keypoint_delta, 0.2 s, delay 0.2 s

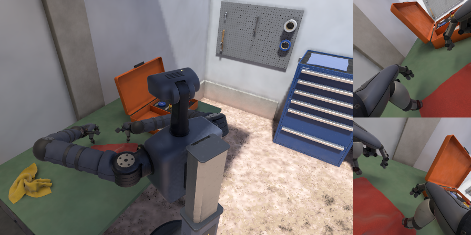R -306 929 1115, -26 95 17, -38 -26 89, 65, tips 15 7 124, 24 86 126, 6 87 125, -10 40 66, -21 39 59. L -492 926 1100, 3 96 29, -2 29 -96, 65, tips 15 -7 125, 24 -87 125, 6 -87 125, -10 -41 66, -22 -39 59. Base. Camera 1803, 0 58 82, 100 -1 0

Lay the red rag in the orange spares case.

R494499506512498495486505471t500500500i500499500m500500500r500500500l500500500 L506498476527498509497495506t500499500i500500500m500499500r500500500l501500500 B500500500
